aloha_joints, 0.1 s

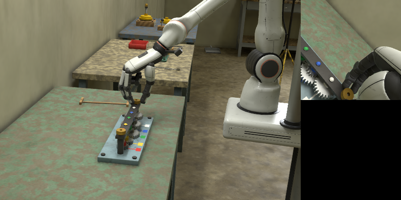R joints -20 -4 133 9 14 -19, 516 203 104, 3 2 -100, 91 41 3, 22, tips 22 44 178, 34 87 179, 9 88 180, -14 57 94, -30 56 85. Torso joints 497. Base. Camera 144 1722 628, 19 -93 -32, -97 -22 5
[-0.354, -0.064, 2.327, 0.163, 0.238, -0.327, 0.16, 0.022, 0.044, 0.178, 0.034, 0.087, 0.179, 0.009, 0.088, 0.180, -0.014, 0.057, 0.094, -0.030, 0.056, 0.085, 0.497, 0.000, 0.000, 0.000]

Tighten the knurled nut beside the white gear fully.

[-0.363, -0.066, 2.331, 0.051, 0.242, -0.191, 0.05, 0.023, 0.059, 0.172, 0.032, 0.085, 0.176, 0.008, 0.083, 0.175, -0.014, 0.057, 0.090, -0.030, 0.056, 0.082, 0.497, 0.000, 0.000, 0.000]
